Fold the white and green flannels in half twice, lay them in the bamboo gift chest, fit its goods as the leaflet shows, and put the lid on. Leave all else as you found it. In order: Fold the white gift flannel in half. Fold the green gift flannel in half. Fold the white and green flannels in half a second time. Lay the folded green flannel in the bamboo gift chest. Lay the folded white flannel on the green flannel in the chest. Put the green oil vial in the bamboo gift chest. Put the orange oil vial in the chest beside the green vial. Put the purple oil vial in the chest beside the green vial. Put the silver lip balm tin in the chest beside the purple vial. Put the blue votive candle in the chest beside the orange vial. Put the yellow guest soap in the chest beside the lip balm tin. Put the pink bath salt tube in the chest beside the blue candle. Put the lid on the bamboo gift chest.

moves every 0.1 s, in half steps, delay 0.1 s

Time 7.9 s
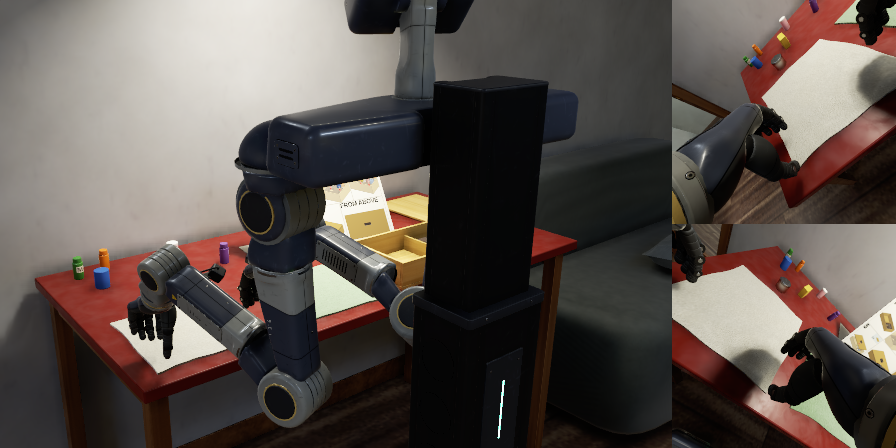C518 R456660584496600504430494571060t515512625i521586626m504589625r488591622l472592608e534630515 L413661552497600505546506411060t515488625i521414626m504411625r488410622l472408608e481647489

hold
Rt500498500 L502498500t500502500
hold
R502498500
hold
L504498500
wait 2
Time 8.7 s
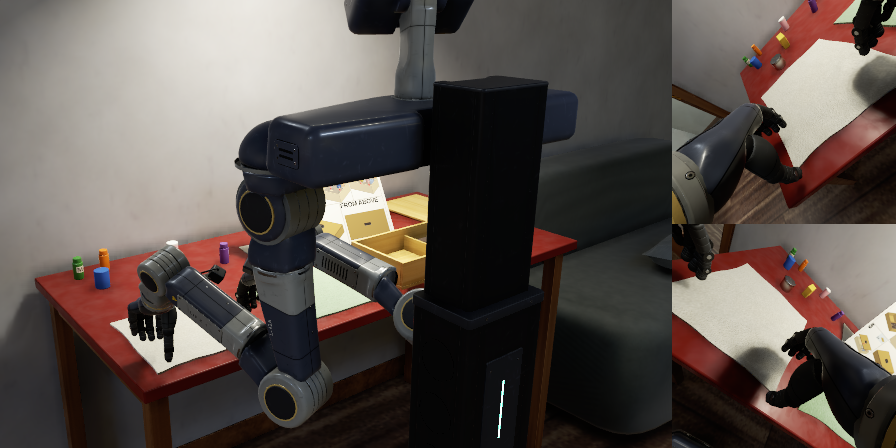C518 R455661583496600504430494571070t515504625i521589626m504589625r488590622l472592608e534630515 L413661552497600505546506412070t515496625i521411626m504411625r488410622l472408608e481647489

hold
R502512502t500504500i500496500m500495500r500495500l500492501 L500510502t500496500i500504500m500505500r500505500l500508501
R502524504 L498524504
R502528504i500496500m500495500r500495500 L498528502i500504500m500505500r500505500
R502528502t500504500i500496500m500495500r500495500 L500526500t500497500i500504500m500505500r500505500
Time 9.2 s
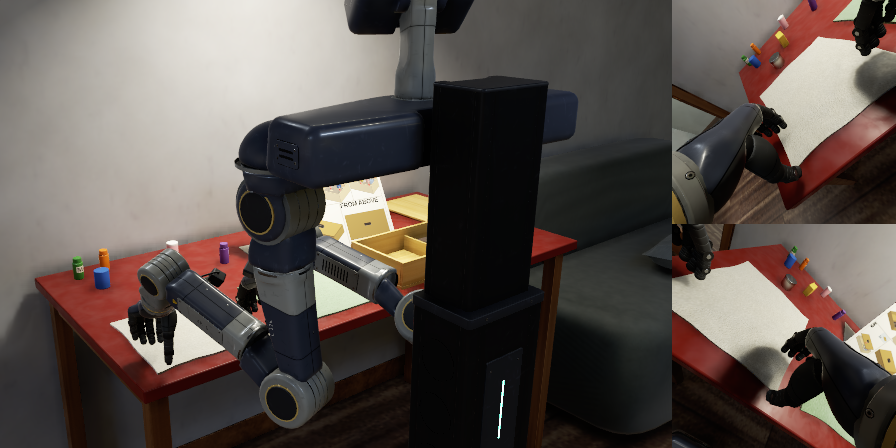C518 R455665584496600504430494571063t515507625i521586626m504585625r488586622l472584609e536632516 L413665552498600505546505412063t515493625i521414626m504415625r488414622l472416609e482647488

R502524502i500496500 L502522500t500497500i500504500
R504516500t500503500i500496500r500497500 L502516500t500497500i500504500
R502510500i500499500 L502510500t500500499i500501500
R502506500t500508500i500496500m500497500r500494500l500494500 L502506500t500495500i500503500m500502500r500506500l500506500
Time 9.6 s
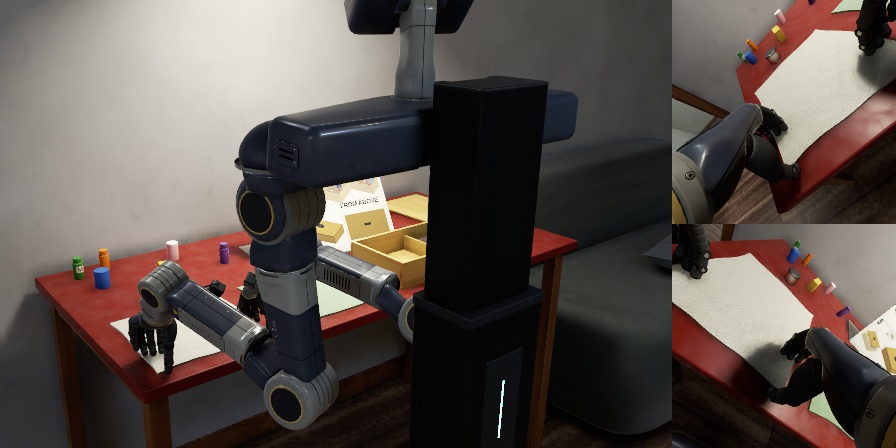C518 R455669584496600504430494571056t515511625i521582626m504581625r488582622l472584609e537633517 L413669552498600505546506411056t515490625i521418626m504419625r488418622l472416609e484647487

Rt501514498i500494499m500495499 Lt500489499i500506499m500504499
Rt501514498i500493499r500495500l500495500 Lt501487499i500507499m500505499r500506500l500506500
Rt500499500i500502500m500502500r500504500l500504500 Lt500499500i500498500m500498500r500496500l500496500
Rm500505501
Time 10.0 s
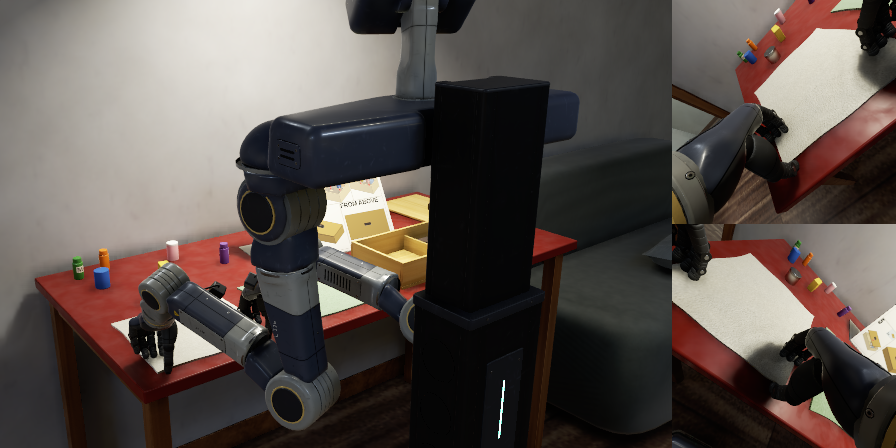C518 R455670584496600504430494571040t516522623i521576625m504577624r488576622l472578609e537633517 L413669552497600505546506412043t515481624i521424625m504423624r488424622l472422609e484647487

Rt499489501i500506500 Lt500507501i500494501m500495501
Rt499489501i500504500m500504501 Lt500507501i500496500m500497501
Rt499499501i500498500m500498500r500496500l500497500 Lt500500501i500502500m500502501r500504500l500503500
Rt500503500i500495500m500495500r500495500l500495500 Lt500496500i500505500m500505500r500505500l500505500
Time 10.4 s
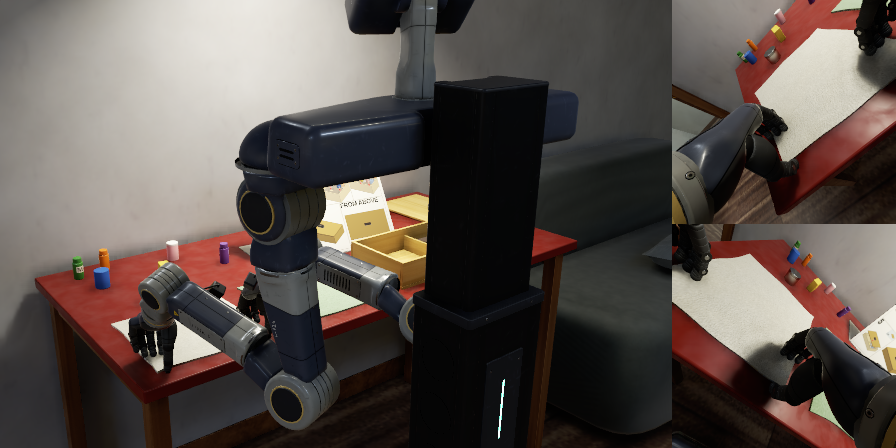C518 R455669584495600504430494571052t515515624i521582625m504582625r488581622l472583609e537633517 L413669553497600505546506412051t515484624i521418626m504418625r488419622l472417609e484647487

R502506502t500504500r500495500 L502504500r500505500
Rt500504500i500495500m500495500r500495500l500495500 Lt500495500i500505500m500506500r500505500l500505500
Ri500495500m500495500r500495500l500495500 L500504502i500505500m500505500r500505500l500505500
Rm500495500r500495500l500495500 Li500505500m500505500r500505500l500505500
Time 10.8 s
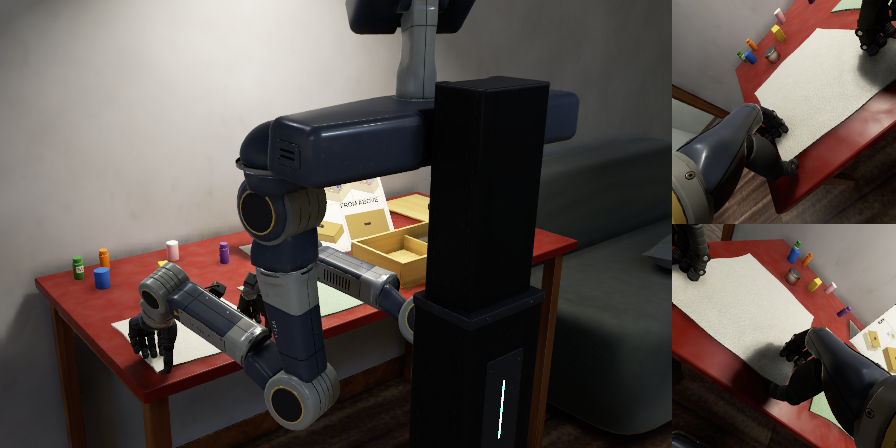C518 R455669584496600504430494571046t515516624i521577625m504577625r488576622l472578609e537633517 L413669552497600505546506412045t515483625i521423626m504423625r488425622l472423609e484647487

Rt500505500i500496500m500495500r500495500l500495500 Lt500495500i500506500m500506500r500505500l500505500
Ri500496500m500495500r500495500l500495500 Lt500494500i500506500m500506500r500505500l500505500
Rt500506500i500496500m500495500r500495500l500495500 Li500506500m500506500r500505500l500505500
Rt500507500i500495500m500495500r500495500l500495500 Lt500493500i500506500m500506500r500505500l500505500
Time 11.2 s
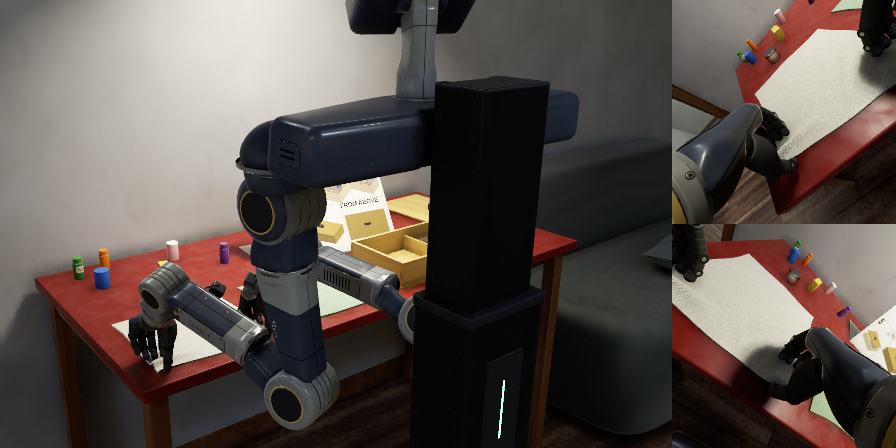C518 R455669584496600504430494571040t515517625i521572625m504571625r488569622l472571609e537633517 L413669553497600505546506412036t515481625i521430626m504430626r488431622l472429609e483647487

Ri500496500m500495500r500495500l500495500 Lt500493500i500506500m500506500r500505500l501505500
Rt500508499i500496500m500495500r500495500l500495500 Lt500492499i500507499m500506499r500505500l501506500
Rt500508499i500495500m500495500r500495500l501494500 Lt500492499i500507499m500506499r500505500l500505500
R502508502502500500500t500508499i500495500m500495500r500495500l501494500 Lt500492500i500506500m500506500r500505500l500505500
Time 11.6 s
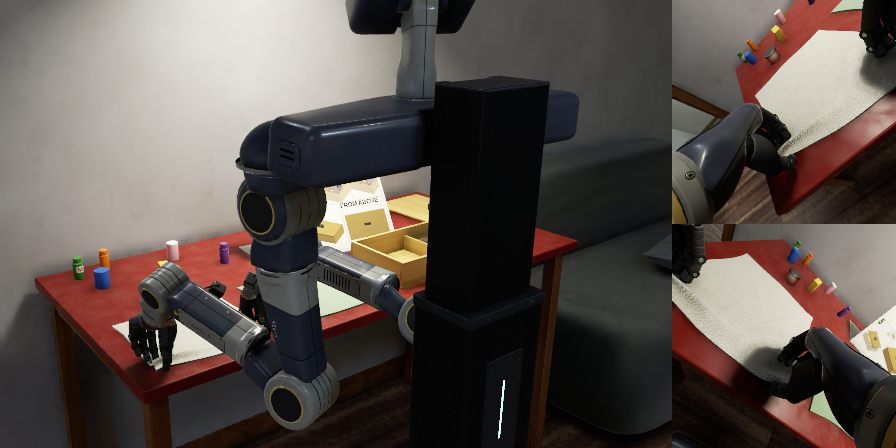C518 R455669584496600504430494571030t515521625i521566625m504565625r488562622l472564609e537633517 L413669553497600505546506411022t515474625i521437625m504437625r488438622l473437609e483647487

R504506502t500506500i500495500m500495500r500495500l500494500 Lt500494500i500505500r500505500l500505500
Rt500505500i500495500m500495500r500495500l500495500 Lt500493500i500506500m500505500r500505500l500505500
R504506502t500505500i500495500m500495500r500494500l500495500 Lt500491499i500507499m500506499r500505500l500505500
Rt500506500i500494500m500495500r500494500l500494500 Lt500491499i500507499m500504499r500505500l500505500
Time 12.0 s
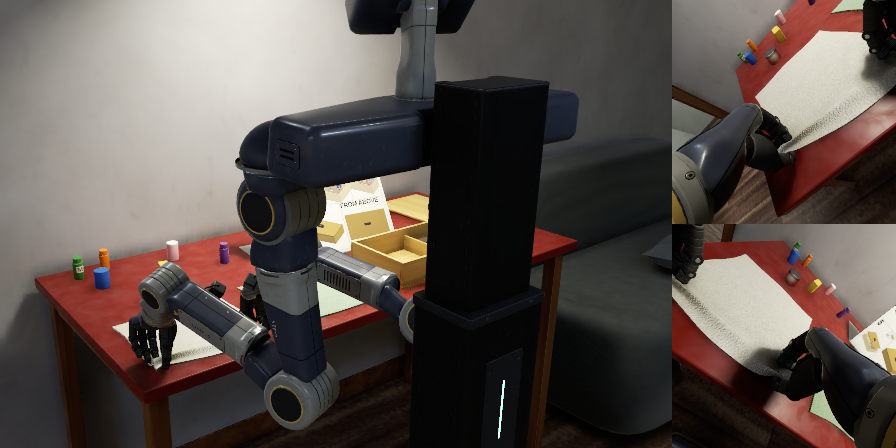C518 R455669584495600504430493571018t515528624i521561626m504560625r488556622l472557609e537633517 L413669553497600505546506411014t515470626i521442626m504440626r488444622l472443609e483647487

Rt500506500i500494500m500495500r500494500l500494500 Lt500495499i500508499m500501499r500506500l500506500
Rt500506500i500494500m499495500r500494500l500495500 Lr500506500l500506500
Rt500506500i500493500m499495500 Lt500483495i499508497m500505498r500503500l500502500
Rt500507500i500492499m500494500 Lt502471489i498513494m500508497
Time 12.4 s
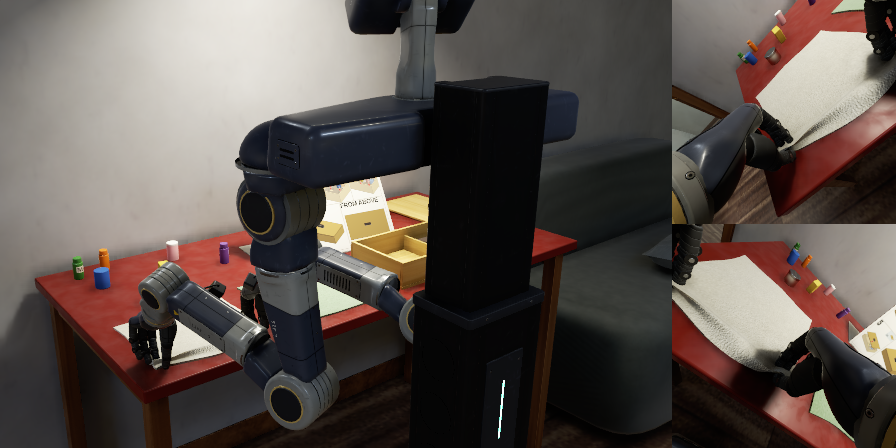C518 R455669584495600505430493571009t515533625i521556626m504556626r488550622l472551610e537633517 L412669553497600505546506412011t516469626i522446627m504441626r488450622l472449610e483647487

R504504502t500508499i500492498m500500499 L502502498t503462483i498518491m500511496
R501486508495500494500t501510497m500496498 L496482504496500498500
R493462515491500491500t502524492i498486495m500492497 L489458511492500497500
R490450519493500493500t503533485i497481492m501489496 L487448515489500495500
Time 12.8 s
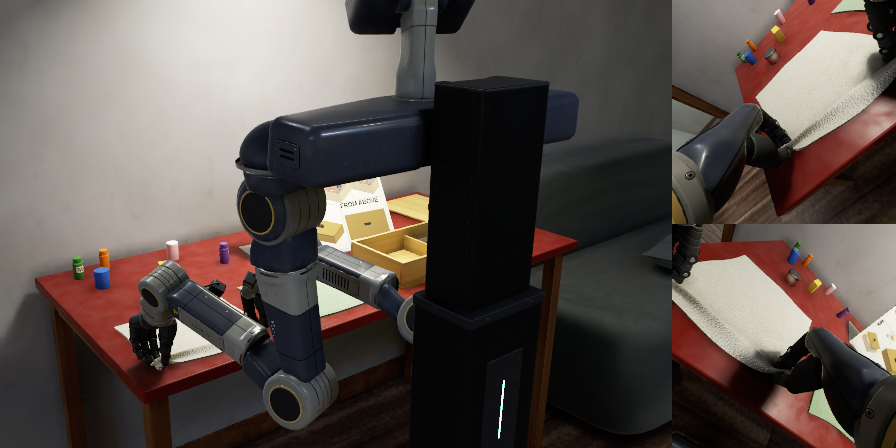C518 R454667585497600502429497571003t515535625i522552626m504554625r488547622l472549609e531631517 L412666554498600503546504411000t514461624i517445626m504446624r488451622l472449609e479647490

R492454517495500494500t504536483i497479490m501490495e446468499 L491452513492500497500t505469485l501501500
R499470510496500496500 L497470506494498499500i503520492m501507497
Rm501491495
R504498502 L500496498500500500500r500501500
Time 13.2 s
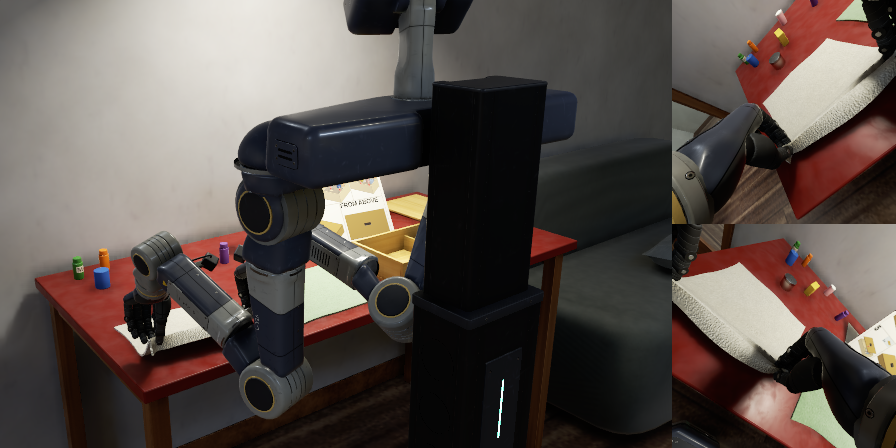C518 R452659588501600498429502571000t516537625i522552626m504551625r488547622l472549609e524626517 L410659556501600498547498412000t515461624i517445626m504446625r488451622l473450610e473647495

Lt504468484i502520491m501508496
hold
hold
R490476517495500494500 L488474519492500497500
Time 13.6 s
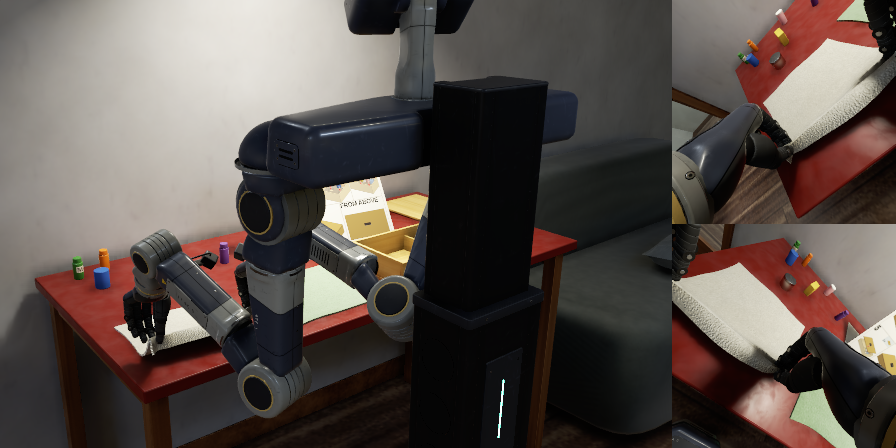C518 R452659588501600498429502571000t516538625i522552626m505551625r488547622l472549609e524626517 L410659556501600498546498411000t515461624i518446626m505446625r488452622l473450609e472647495

R476454539489500489500 L474452541485500493500
R458456562485500485500 L458456562483500492500
R447472577484500483500 L447472575481500490500
R448500581487500485500e417440592 L447498579481500490500
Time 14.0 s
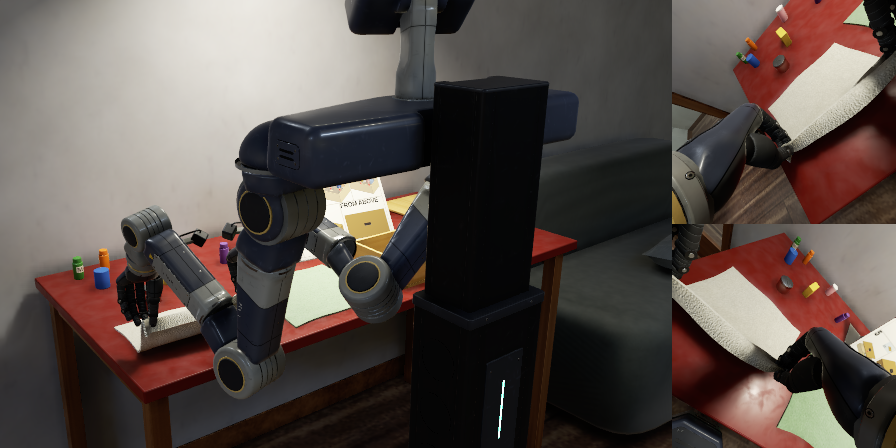C518 R445651597510599489430515570000t516537625i522552626m505551625r488547622l472549609e503614530 L403651566507599488546486412000t515461624i518446626m505446625r488452622l473450609e453641512

R451526575487500487500e439452596 L451526573483500492500
R460544562489500489500e461468592 L460544560485500495500
R469552549491500493500 L468552547488500497500
R477550536493500495500 L475550535492500497500
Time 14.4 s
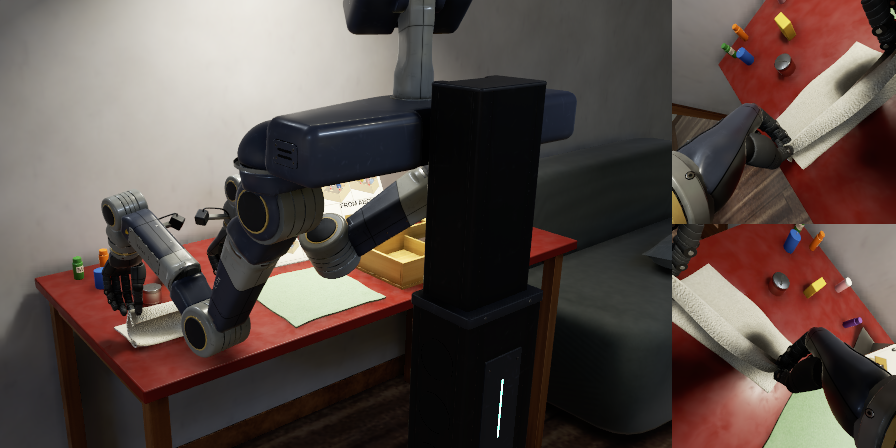C518 R435658612521596480432529568000t516537625i522552626m505551625r488547622l472549609e493606549 L393658581514596474544471415000t515461624i518446626m505446625r488452622l473450609e444632522

R482542526495500494500 L482542524494500497500
R491524513 L491524513
hold
hold
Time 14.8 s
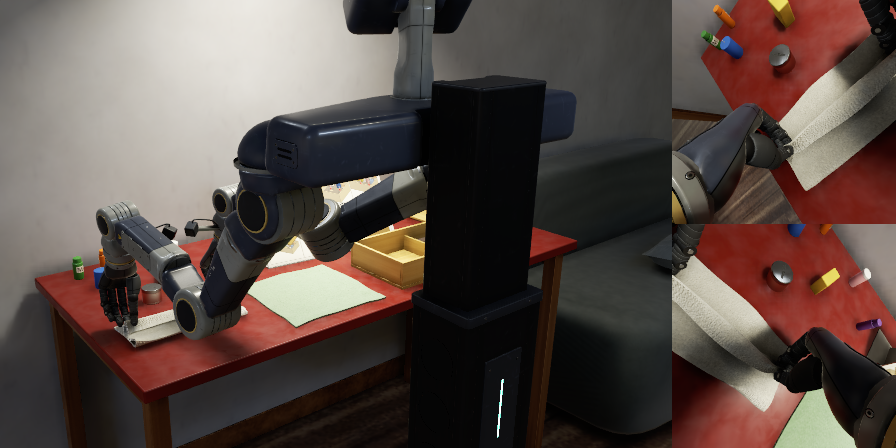C518 R431665617524594476433534567000t516537625i522552626m505551625r488547622l472549609e492605557 L389665586516594470543466417000t515461624i518446626m505446625r488452622l473450609e441629525

hold
hold
R504500498509500509500t504533484i497480491m500492496 L502502498513500507500t504469485l499500500
R504500496518500520500t502519492i498492497m499503500r499509501l497509502 L504500496523500514500t502483493i502507497m499498500r499491501l497491502
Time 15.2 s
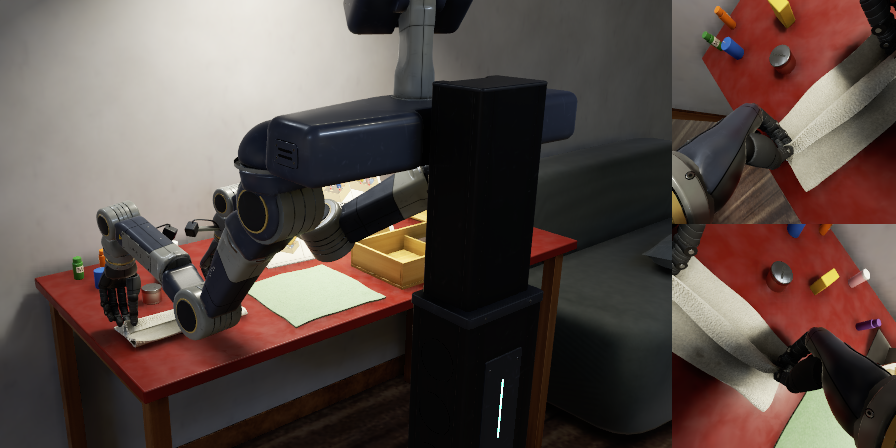C518 R432665617524594477433533567000t516537625i522552626m505551625r488547622l472549609e492605557 L389665586516594470544466416000t515461624i518446626m505446625r488452622l473450609e442630525

R509502491522500524500t500489500i499517501m499522502r498527502l498524503 L507502487528500515500t500513501i503483501m499484501r498472502l497476503
R513504491524500524500t500468500i500536500m500535501r498536501l500538500 L509504487530500515500t499534501i502471500m500472501r498462500l500468501
R507506493524500524500t500463500i499531499m501530500r500532499l503528498 L505506491530500517500t499539501i500467499m500468500r500473499l501473498
R500504500522500522500t500474499i499518498m501515499r502518498l502517497e533534465 L502504502530500515500t500527499i500478498m500479499r502487498l501485497
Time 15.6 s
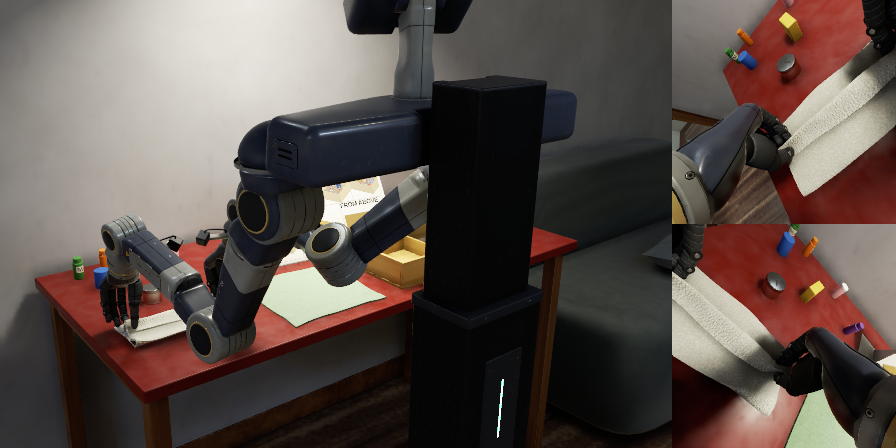C518 R432666617505600495429507571041t515520625i521575628m504577627r486577624l470580612e501617542 L390666585504600493546492412039t515480626i521425627m504425626r485421624l470422612e452639514

R489502515516500517500t500491499i500508498m500508499r502508498l502508498 L494502517521500510500t500509499i500491499r502492499l502491497
R474502527509500511500r501503499l500507498 L485500534513500507500m500498500
R465500536 L478500546
R463496538 L477496548l500494498
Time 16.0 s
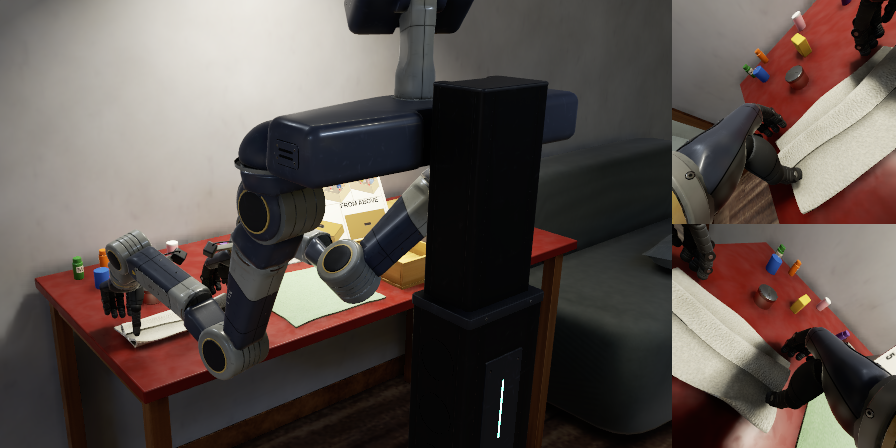C518 R428667621494600505429492570071t515503624i521589625m504589626r488589622l472591609e501617545 L387666591496600507546508412071t515496625i521410625m504410625r488410622l473414610e452639515

R469488533 L480488542
R478476524 L487476531
R491452511500500498500 L497452514498500500500l499497499
R512434501498500496500e482470496 L512436501496500498500
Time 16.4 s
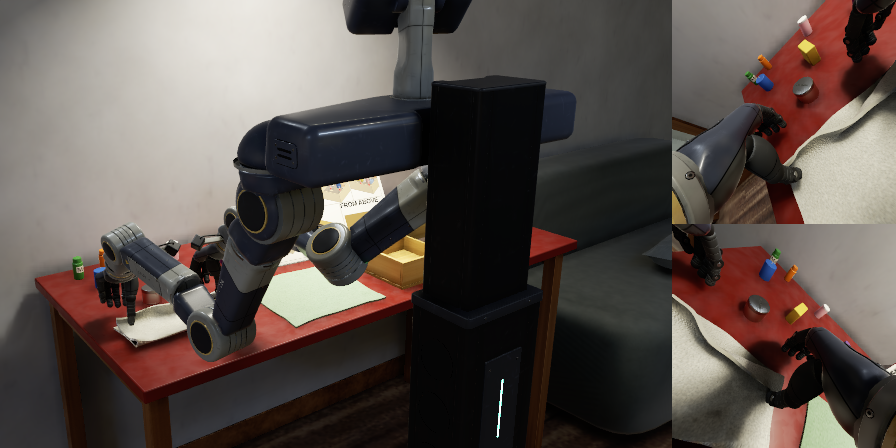C518 R421664628495600505429493570071t515504624i521589625m504589626r487590622l472592608e497614551 L382664599497600506546507412071t515496625i521410625m504411625r488410622l473411609e448636519

R548444499496500498500 L546444498496500498500
R585468502 L580466498
R603490504500500498500 L599486503
R609502506e528534473 L605500504
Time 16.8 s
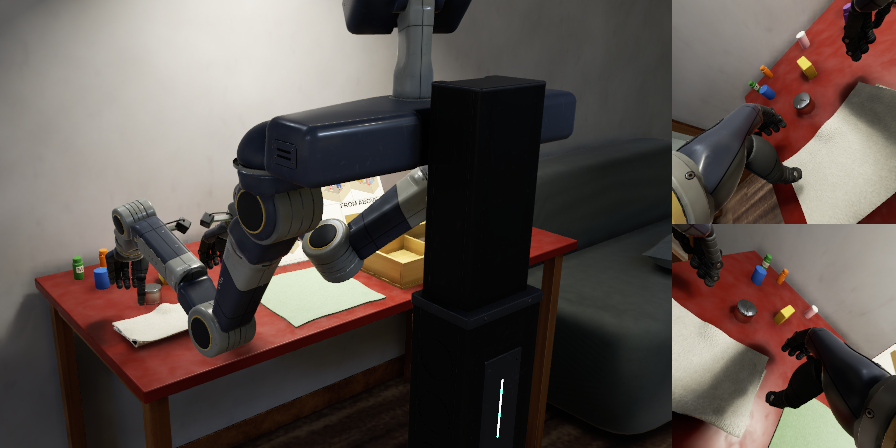C518 R431653628496600503429495571071t515504624i521589625m504589626r487590622l472592608e497612546 L391653599498600504546505411071t515496625i521410625m504411625r488410622l473410609e450636520

R611508505e530534477 L607508502
R609508506e533536485 L605508502
R609508506500500500500e533536491 L605506504
R611508505e534534495 L605506504
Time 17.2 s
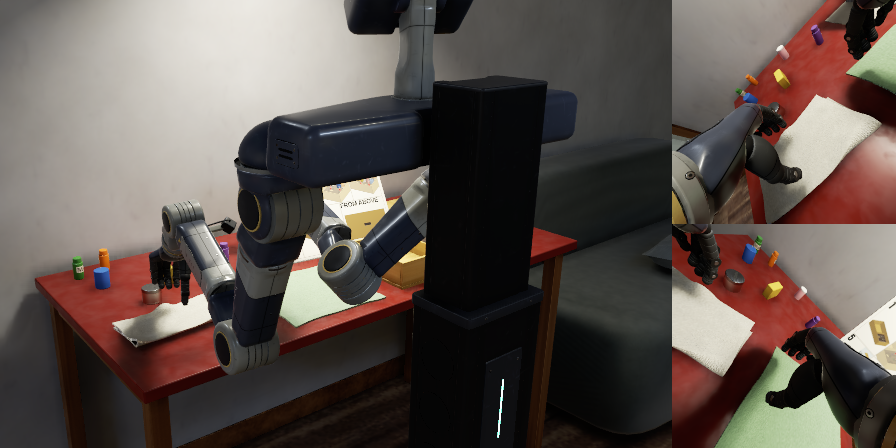C518 R457654629496600504430495571071t515504624i521589625m504589626r487590622l472592608e506622540 L417654599497600504546505412071t515496625i521410625m504411625r488410622l473410609e462643513

R609508506 L607506502
R609506506 L607506502502502500500
R609506506 L605506502
R607508506500502500500e533528509 L605506502
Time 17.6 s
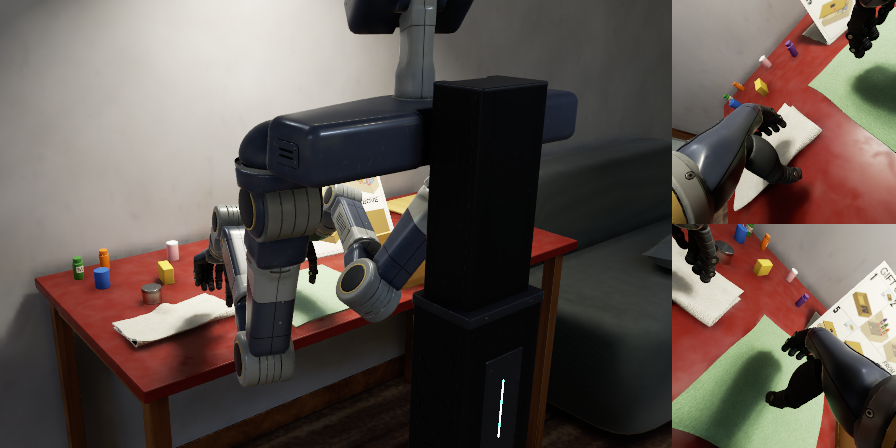C518 R478656631496600504430494571071t515504624i521589625m504589626r487590622l472592608e513628540 L438656600497600505546506411071t515496625i521410625m504411625r488410622l473410609e467645509

R607508506e529524511 L605508502
R607506504e530524517 L603506504
R603506504e530524523 L599506503
R595508503e528522523 L591508501500500500500
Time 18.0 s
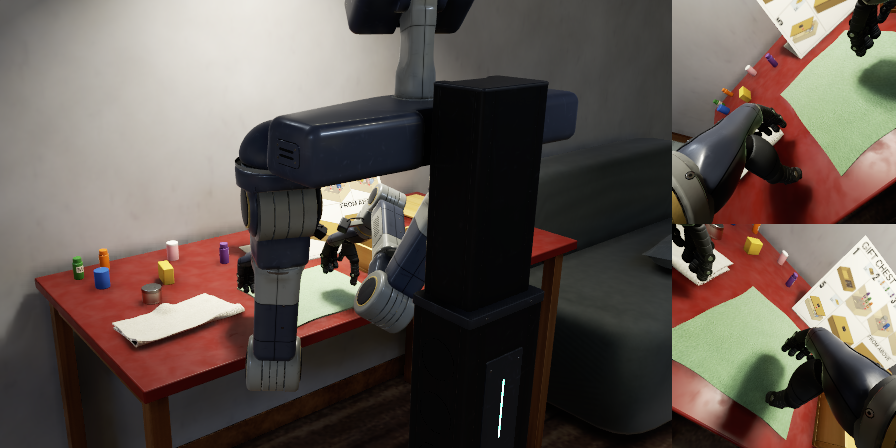C518 R505657632496600504430494571071t515504624i521589625m504589626r487590622l472592608e522636543 L464657601497600505546506411071t515496625i521410625m504411625r488410622l473410609e472646507

R571516503e523516514 L566516500
R544522502500500500500e517510504 L540522500
R520516498 L520516500
R504506498
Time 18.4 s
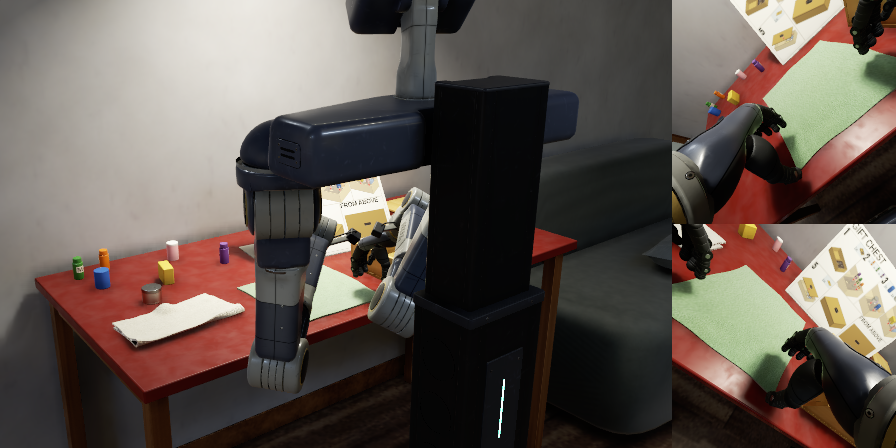C518 R519661633496600504430494571071t515504624i521589625m504589626r487590622l472592608e526638545 L477661601497600505546506411071t515496625i521410625m504411625r488410622l473410609e473646507

R500500498500500500500
hold
hold
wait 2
R498500496 L498500496
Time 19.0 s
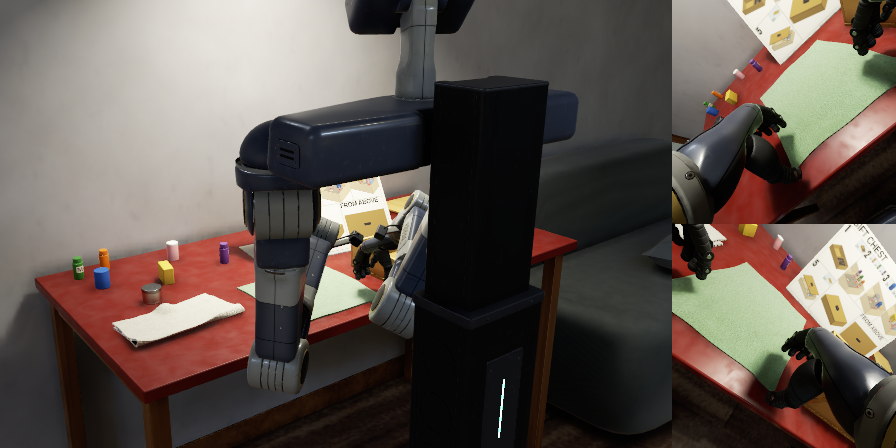C518 R519662633496600504430494571071t515504624i521589625m504589626r487590622l472592608e526638545 L477661601497600505546506411071t515496625i521410625m504411625r488410622l473410609e473646507

hold
hold
hold
R502512500t500506500i500494500m500495500r500495500l500495501 L498510500t500496500i500505500m500505500r500504500l500504500
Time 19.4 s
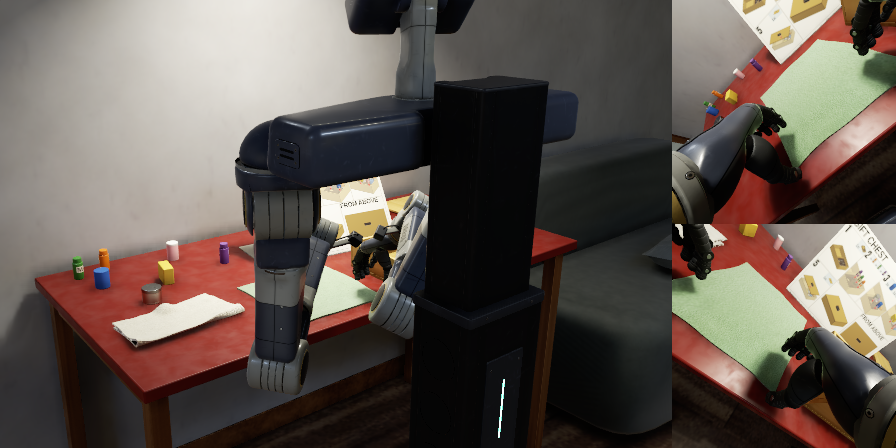C518 R519662633496600504430494571071t515504624i521589625m504589626r487590622l472592608e526638544 L477661601497600505546506411071t515496625i521410625m504411625r488410622l473410609e473646506

R502524502 L496524500l500504500
R500528502500498500500i500494500m500495500r500495500l500495500 L496530500m500505500r500504500l500503500
R500528500t500505500i500494500m500495500r500495500l500496500 L496528498500498500500t500497500i500505500m500505500r500504500l499499499
R502522498t500504500i500495500m500495500r500495500l500496500 L498522498t500496500i500505500m500505500r500504500l499497498
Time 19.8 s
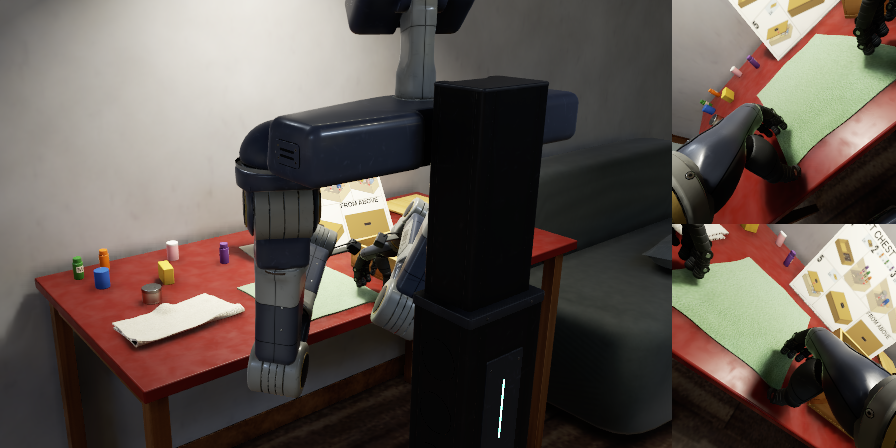C518 R519667633496600504430494571060t515509624i521583625m504584626r488585622l472585609e527639544 L476667601497600505546505411062t515493625i521415625m504416625r488414622l474418611e473646505

R500516498t500504500i500495500m500495500r500495500l500495500 L500516498i500505500m500505500r500505500l499494498
R500508498t500504500i500495500m500495500r500495500l500496500 L502510498t500496500i500505500m500505500r500505500l499492498
R500508498i500495500m500494500r500495500l500496500 Lt500496500i500505500m500505500r500505500l499492498
R500508500t500505500i500496500m500494500r500495500l500495500 L500506500t500496500i500505500m500505500r500505500
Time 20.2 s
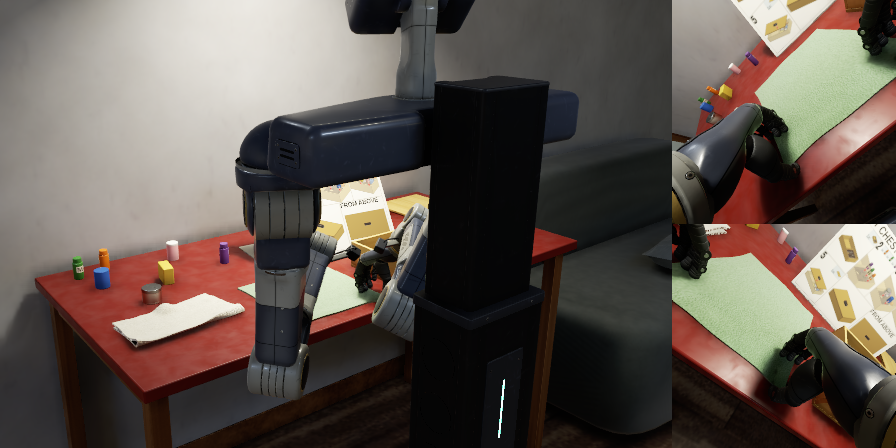C518 R519669633496600504430494571050t515513624i521577625m504578626r488578622l472580609e527639543 L476669601497600505547506412053t514489625i521422626m504422625r488420622l473413610e473646503

Ri500496500m500494500r500495500 Lt501495500i500505500m500505500r500505500
Rt500505500i500496500m500494500r500495500l500495500 Li500506500m500505500r500506500
Rt500506500i500496500m500494499r500495500l500495500 Li500506500m500505500r500506500
Ri500496500m500494499r500495500l500495500 Lt501495500i500506500m500505500r500506500
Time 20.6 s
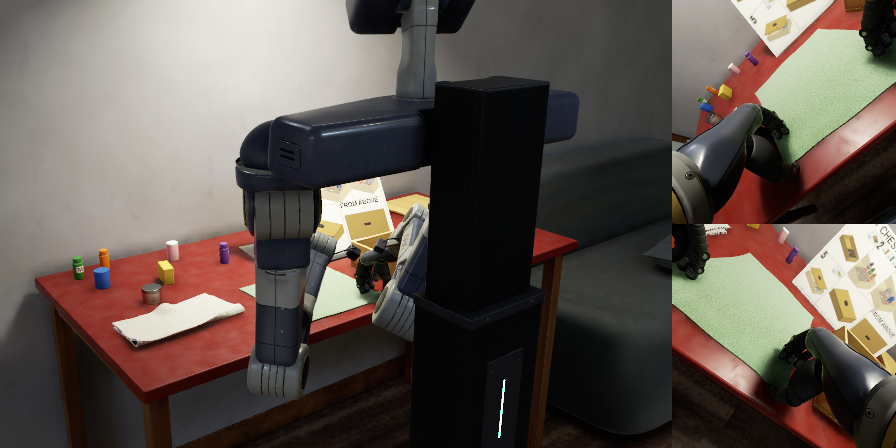C518 R519669633496600504429494571044t515513624i521571625m504571626r488571622l472573609e527639543 L476669601498600505546506412045t515488625i521429626m504428625r488428622l472410609e473646503

Ri500496500m500495500r500495500l500495500 Lt500495500i500506500m500505500r500506500
Rt501502500i500496500m500495500r500495500l500495500 Lt500495500i500506500m500505500r500506500
Ri500496500m500495500r500495500l500495500 Lt500494500i500507500m500505500r500506500
Ri500496500m500495500r500495500l500494500 Li500507500m500505500r500506500
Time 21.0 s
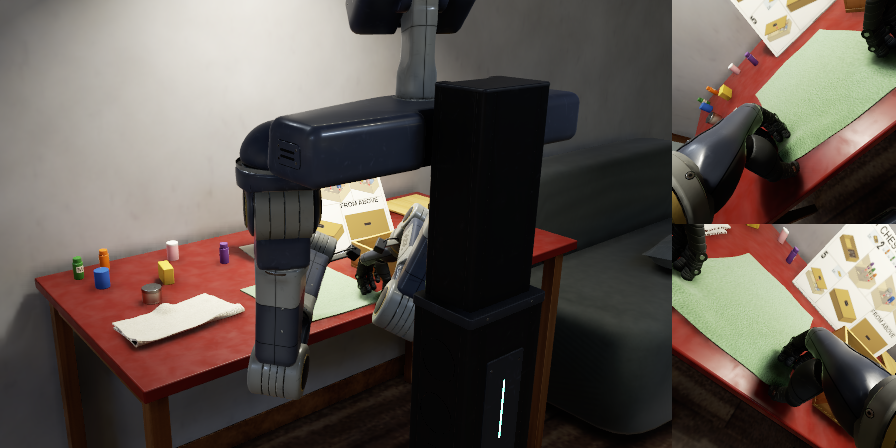C518 R519669633496600504429495571039t515513624i521566625m504566625r488565622l472567609e527639543 L476669602497600505546506412037t514486625i521435626m504434625r488435622l472410609e473646503

Ri500496500m500495500r500495500l500494500 Lt501494500i500507500m500505500r500506499
Ri500496500m500495500r500494500l501494500 Lt500494500i500508499m500505500r500506499
Ri500496500m500495500r500494500l501494500 Lt500494500i500508499m500505500r500506500
Ri500496500m500495500r500494500l500494500 Lt500493500i500508499m500505500
